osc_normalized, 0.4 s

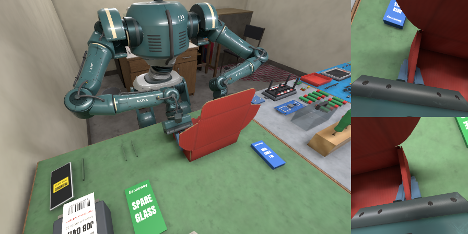R 434 -81 827, 55 1 -83, 1 -100 0, 9. L 433 144 826, 55 1 -84, 2 -100 0, 10. Base. Camera 797 -278 1330, -70 32 -64, 42 91 -1

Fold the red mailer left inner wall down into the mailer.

[-0.009, 0.008, 0.132, 0.004, 0.014, 0.024, 0.47, -0.007, 0.006, 0.012, 0.002, -0.008, 0.001, 0.97, 0.000, 0.000, 0.000]
